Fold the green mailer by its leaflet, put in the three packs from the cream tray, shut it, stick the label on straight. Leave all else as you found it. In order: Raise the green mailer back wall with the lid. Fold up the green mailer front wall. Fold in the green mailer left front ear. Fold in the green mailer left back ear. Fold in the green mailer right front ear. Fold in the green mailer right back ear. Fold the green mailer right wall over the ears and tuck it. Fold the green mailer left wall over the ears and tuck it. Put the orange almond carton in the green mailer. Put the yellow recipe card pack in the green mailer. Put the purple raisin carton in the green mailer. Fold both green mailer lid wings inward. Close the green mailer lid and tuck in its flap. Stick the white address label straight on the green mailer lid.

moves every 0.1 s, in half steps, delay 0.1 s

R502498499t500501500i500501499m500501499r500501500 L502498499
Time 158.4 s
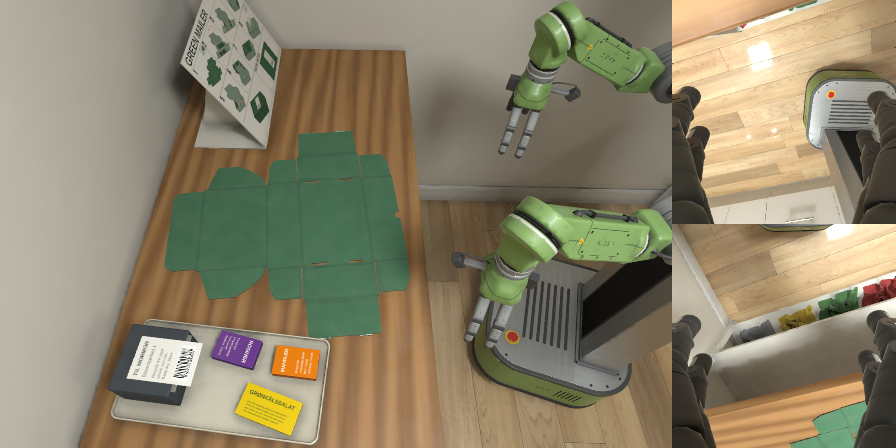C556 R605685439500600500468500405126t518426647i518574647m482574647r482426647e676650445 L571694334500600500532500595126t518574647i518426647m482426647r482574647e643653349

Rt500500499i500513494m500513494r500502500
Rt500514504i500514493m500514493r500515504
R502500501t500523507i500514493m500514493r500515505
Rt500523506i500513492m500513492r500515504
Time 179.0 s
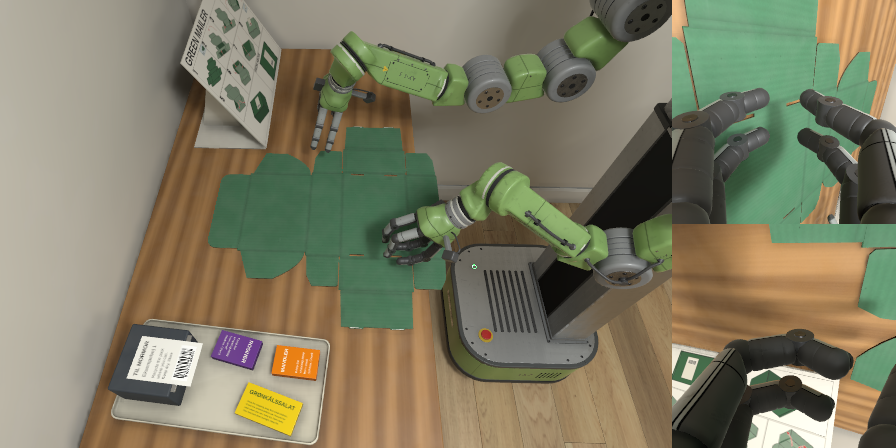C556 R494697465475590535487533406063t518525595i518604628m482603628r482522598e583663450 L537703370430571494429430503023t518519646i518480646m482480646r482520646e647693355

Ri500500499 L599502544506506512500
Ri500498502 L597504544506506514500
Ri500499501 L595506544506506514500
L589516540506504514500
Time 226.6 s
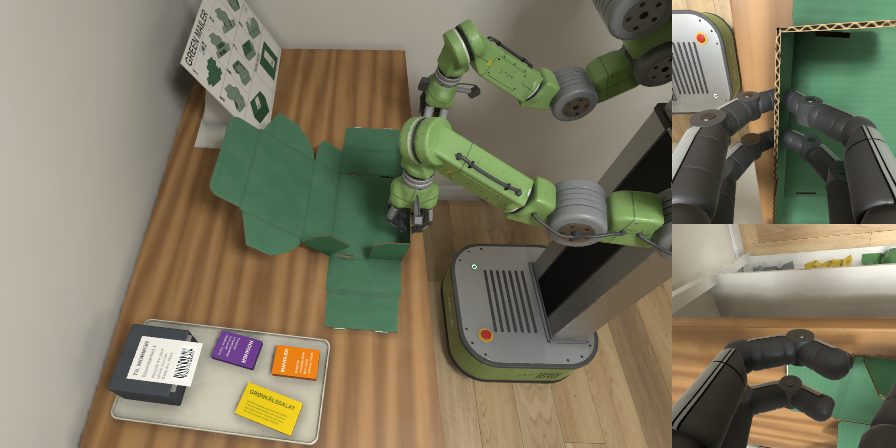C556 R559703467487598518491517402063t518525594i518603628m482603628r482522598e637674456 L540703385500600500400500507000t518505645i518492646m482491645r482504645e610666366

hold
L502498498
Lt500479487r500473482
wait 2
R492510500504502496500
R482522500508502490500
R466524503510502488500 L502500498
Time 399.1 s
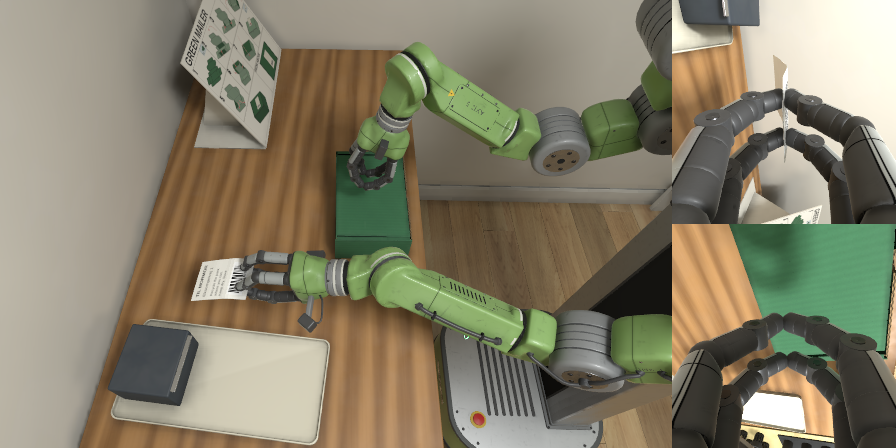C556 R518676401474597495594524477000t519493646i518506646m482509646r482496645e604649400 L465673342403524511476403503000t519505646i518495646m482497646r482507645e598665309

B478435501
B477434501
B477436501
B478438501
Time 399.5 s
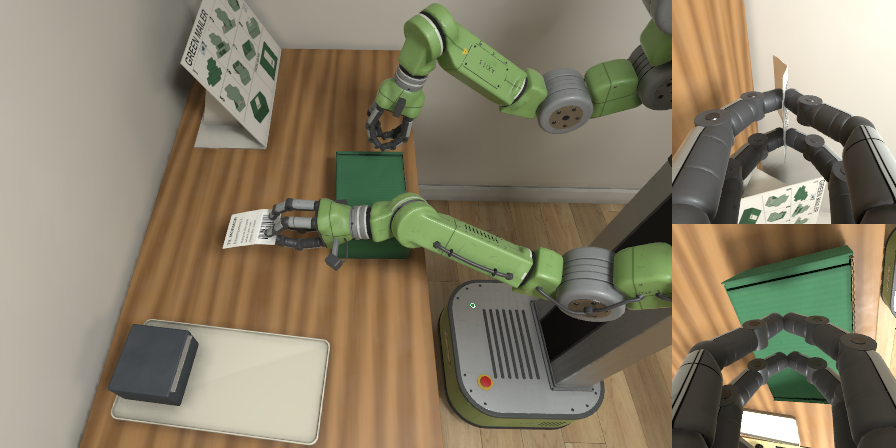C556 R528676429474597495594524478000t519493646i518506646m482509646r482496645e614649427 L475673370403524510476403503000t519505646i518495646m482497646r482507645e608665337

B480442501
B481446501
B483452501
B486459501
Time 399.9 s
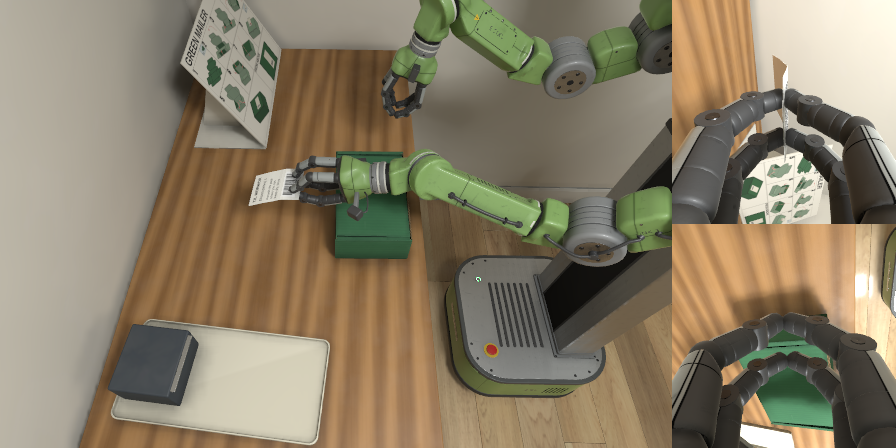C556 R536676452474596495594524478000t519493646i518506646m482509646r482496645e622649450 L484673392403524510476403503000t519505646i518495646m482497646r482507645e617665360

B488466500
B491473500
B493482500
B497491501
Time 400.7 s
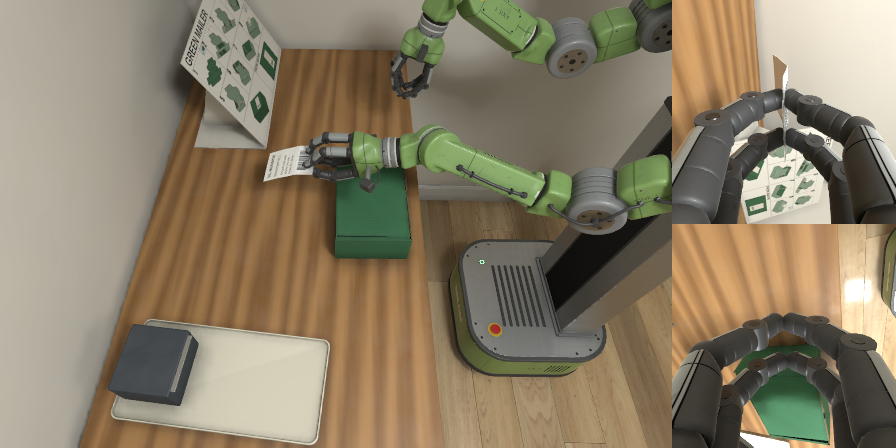C556 R540676463474597495595524478000t519493646i518506646m482509646r482496645e626649462 L488673403403524510476403502000t519505646i518495646m482497646r482507645e621665372

Rm500496498
hold
hold
hold
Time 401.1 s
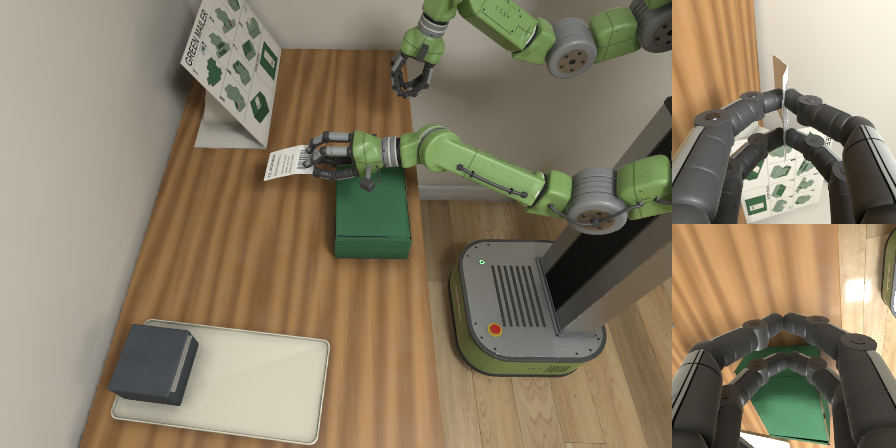C556 R541676464474596495595524478000t519493646i518506646m482509646r482496645e626649462 L488673404403524510476403503000t519505646i518495646m482497646r482507645e621665372

hold
R488500480502498498500 L520502500
R472502458502494494500 L544506502500498500500
R455504432504490490500 L572512505500496500500
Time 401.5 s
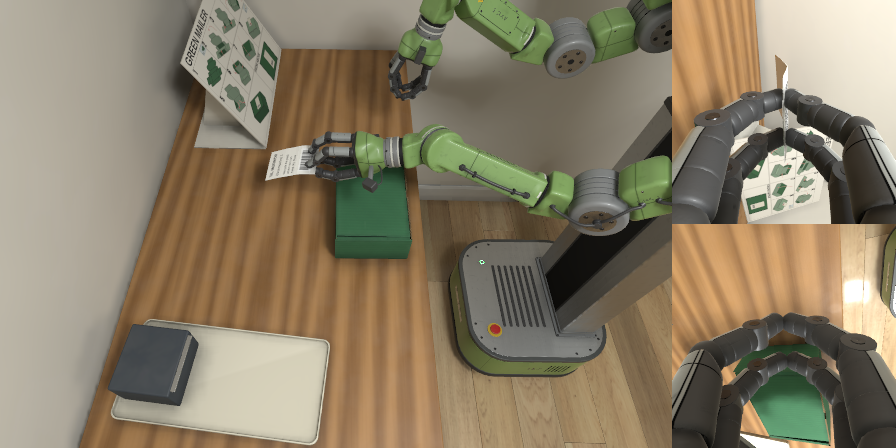C556 R538677459477597495595522480000t519493646i518506646m482509646r482496645e623648461 L492674404403524509476403503000t519505646i518495646m482497646r482507645e625667371

R443506416506488488500 L590514505500494500500
R435506407506486486500 L602518505500492500500
R433506405504486486500 L604518505
R433506405504486486500m500497499 L602520507502494502500
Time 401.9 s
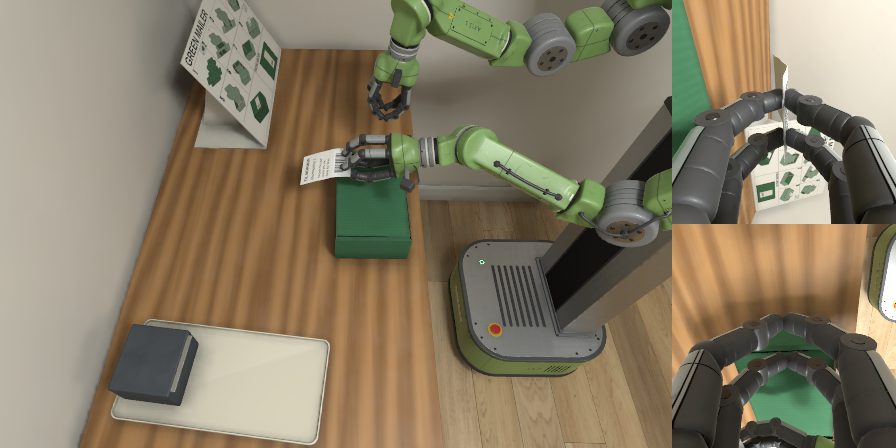C556 R525678441488599498599512490000t519493646i518506646m482509646r482496645e605640454 L512677405403525505475403502000t519505646i518495646m482497646r482507645e641670366

R435506409504486488500 L598518507502494502500
R447504424504488490500 L580514505500494500500
R464502446502492494500 L558510503
R482500472500496498500 L530504504500498500500
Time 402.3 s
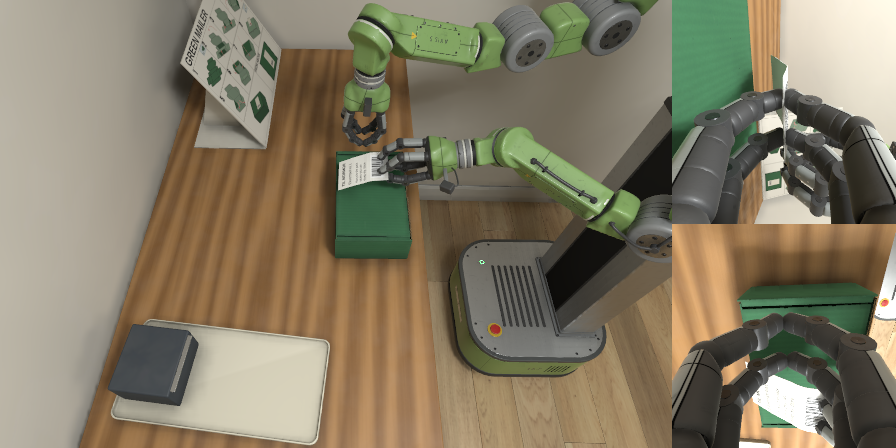C556 R513680425497600500600503499000t519493646i518506646m482509646r482496645e589631445 L529681406403525502475403500000t519505646i518495646m482497646r482507645e652671360

hold
hold
hold
hold
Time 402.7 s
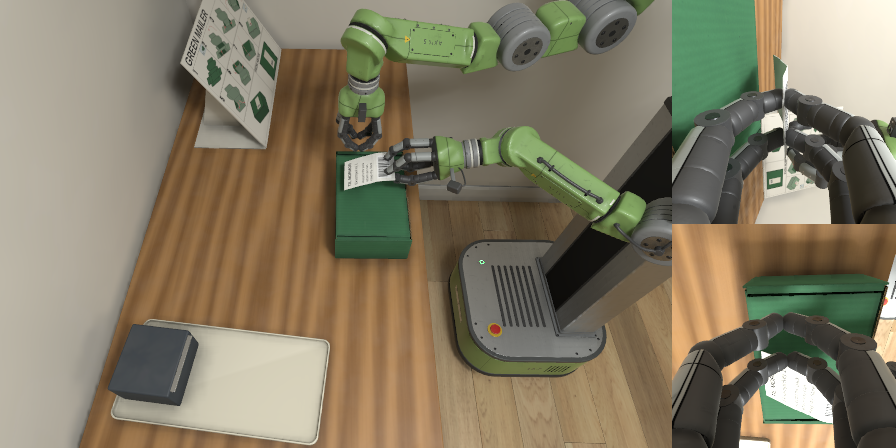C556 R513680424497600500600503499000t519493646i518506646m482509646r482496645e588630444 L530681407403524501476403500000t519505646i518495646m482497646r482507645e652671359

hold
L502500500
L502500502
hold
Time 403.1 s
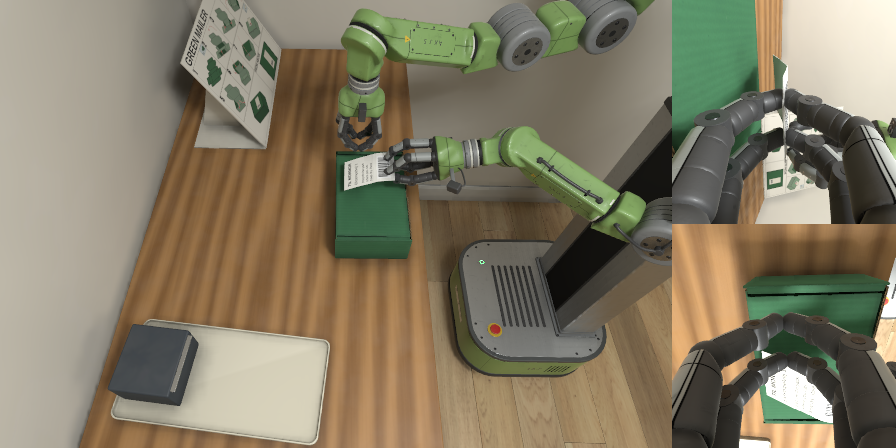C556 R513680424497600500600503499000t519493646i518506646m482509646r482496645e588630444 L530681407403524501476403500000t519505646i518495646m482497646r482507645e652671359

hold
hold
R500504484 L502508500
R496510464500500498500 L504518502
R491518440500500496500 L504526500
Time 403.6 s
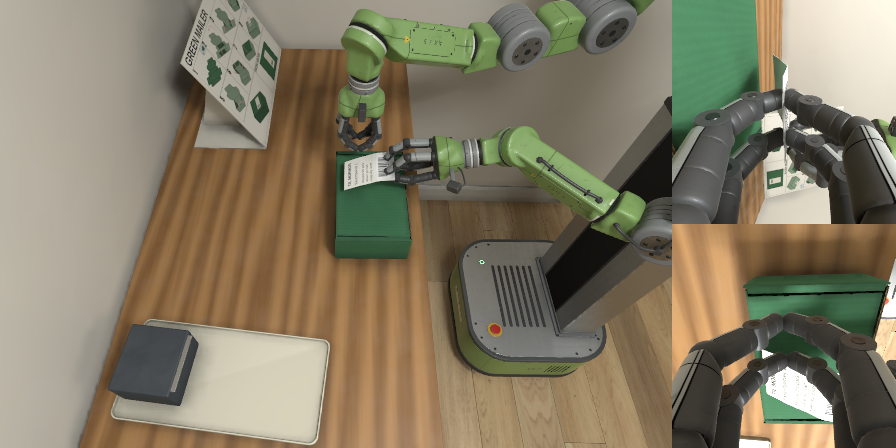C556 R512681422497600500600503499000t519493646i518506646m482509646r482496645e587630442 L530682407403525501475403500000t519505646i518495646m482497646r482507645e652671359

R487524426500500496500 L502528500500498500500
R489522434 L502524500500498498500
R494514454500500498500 L502520500500500496500
R500506476 L504516500500500490500
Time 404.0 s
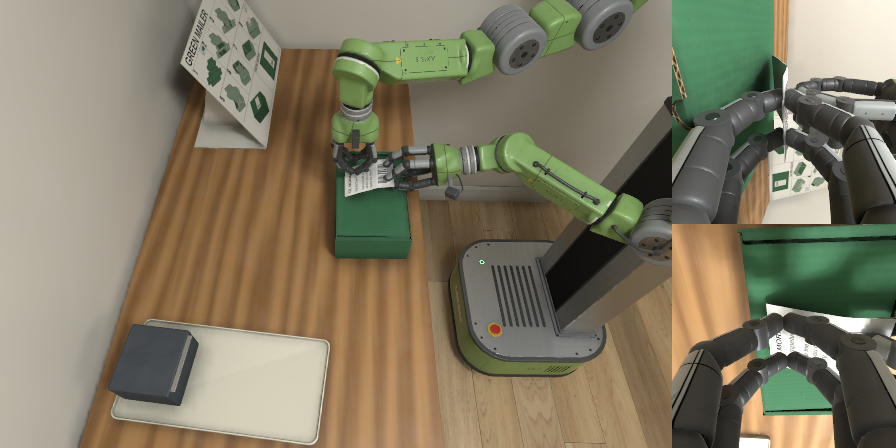C556 R510686409500600501600500499000t519493646i518506646m482509646r482496645e582625435 L530688407403525500475403500000t519505646i518495646m482497646r482507645e652672359

R502502492 L504514502500500484500
R506514502 L504512502500500478500
R508528504 L504510502500500474500
R508536502 L504506502500500476500
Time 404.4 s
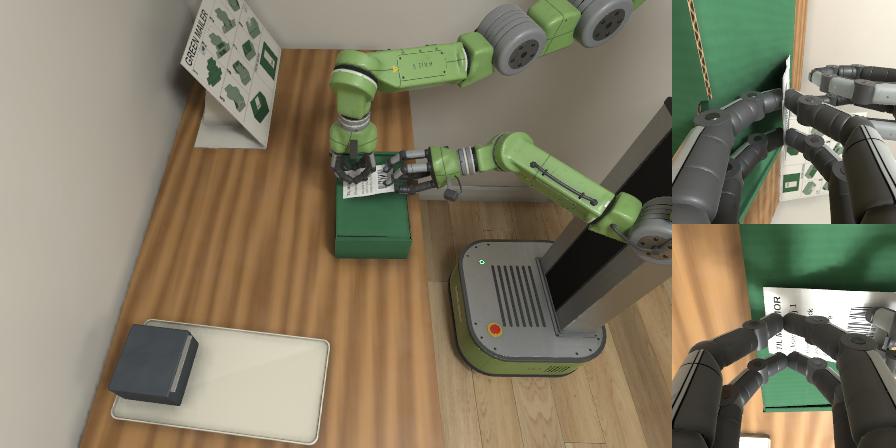C556 R510688407500600501600500499000t519493646i518506646m482509646r482496645e582626435 L531692407407537500463407500000t519505646i518495646m482497646r482507645e650671361

R506534500m500496499 L502504502500500482500
R506528500
R506520500
R506514502
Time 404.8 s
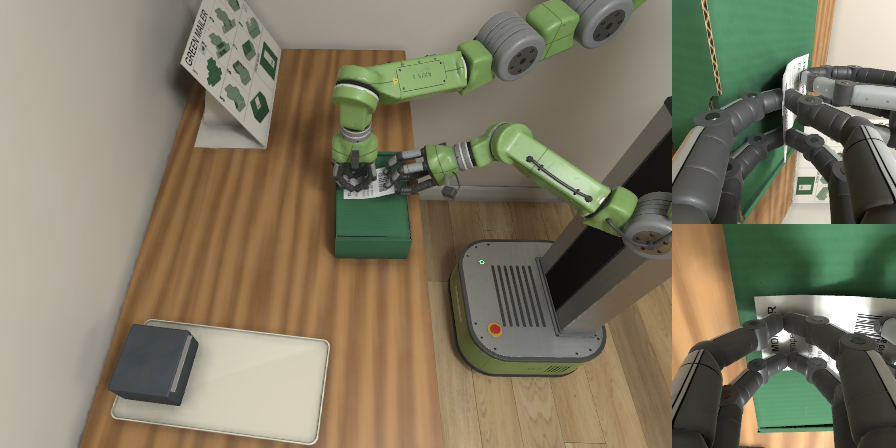C556 R510694407500600500600500499000t519494645i518506646m482509646r482496645e583629435 L531693407412547500453412500000t519505646i518495646m482497646r482507645e649670362

R506516502t500511495i500484492m500484492r500515492
Rt500519489i500472483m500473483r500527483 Li500531480r500472482
Rt500523486i500467478m500468479r500532478
Rt500523487i500467479m500468480r500531479
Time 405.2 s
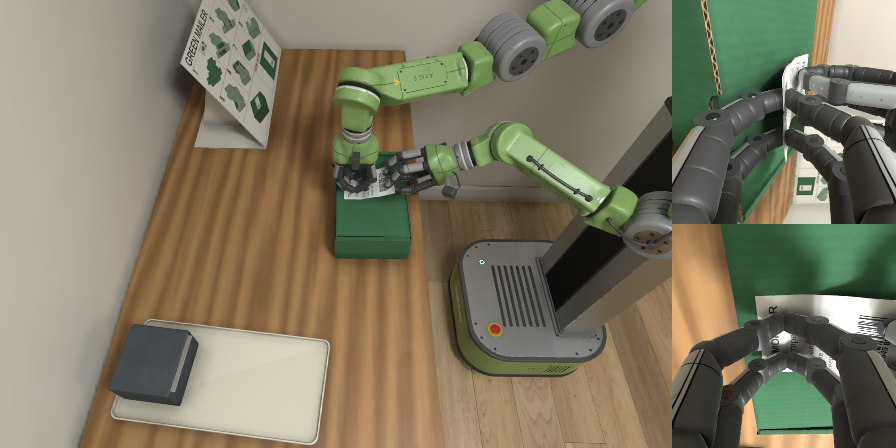C556 R511695407500600500600500499000t519495644i518505645m482507645r482497645e582629435 L531693407412547500453412500000t519505646i518495646m482497646r482507645e649670362

hold
Rt500497502i500501502m500501502r500498502 Lt500481489i500524486m500525484r500478488
Rt500499502i500499502m500499502 Lt500493497i500509496m500509496r500492497
Rt500500502 Lt500501500i500499500m500499500r500501500
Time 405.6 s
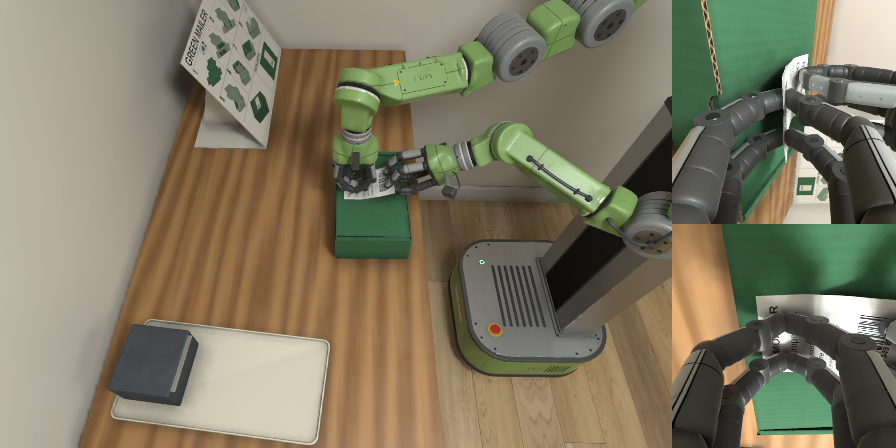C556 R510695407499600500600501499000t519495645i518506646m482508646r482497645e582629435 L531693407412547500453412500000t519505646i518495646m482496646r482507645e649670362

Rm500496501 Lt500501500i500499500m500499500r500501500
Rt500506498i500490496m500491496r500510496 Lt500502500i500499500m500498500r500502500
Rt500515492i500477487m500477488r500523487 Lt500502499i500498499m500498499r500502499
Rt500524485i500466477m500467478r500534477 Lt500505500i500494500m500492500r500506500
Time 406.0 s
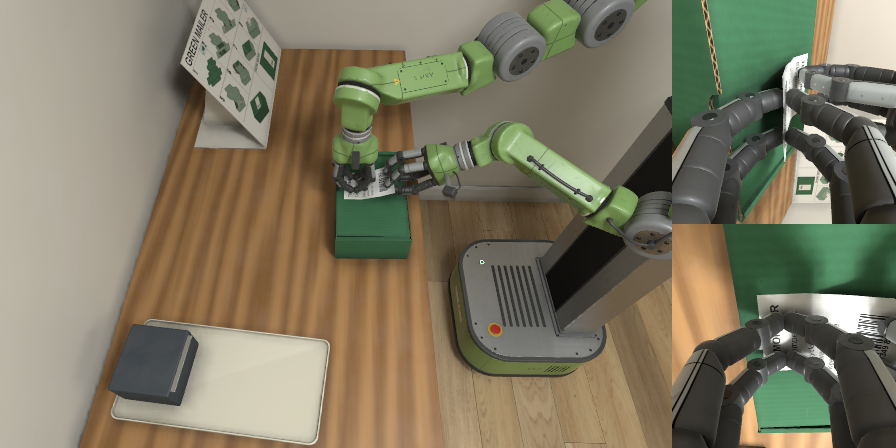C556 R510694407499600500600501499000t519494647i518506647m482507647r482495646e582629435 L531693407412547500453412500000t519508647i518493646m482495646r482509646e649670362

Ri500465477m500466478r500534477 Lt500507500i500491500m500489500r500507500
Ri500466477m500467478 L502502500t500505500i500491501m500488500r500505501
Li500492501m500488500r500501501
Li500492501m500489501r500500501
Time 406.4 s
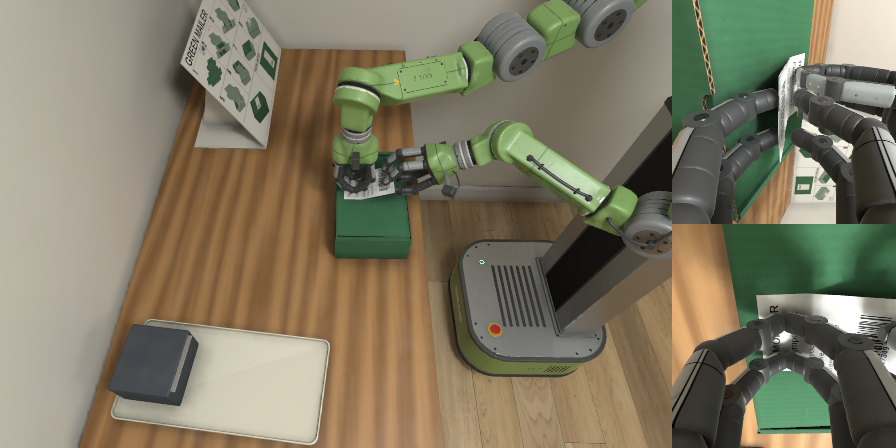C556 R510695406499600500600501499000t519496646i518505646m482506646r482497646e582629435 L531692407411546500454411499011t519515646i518488646m482489645r482515646e648670362

Li500493501m500489501
Lm500489501
L506510500i500494502m500489502
L506508500i500494502
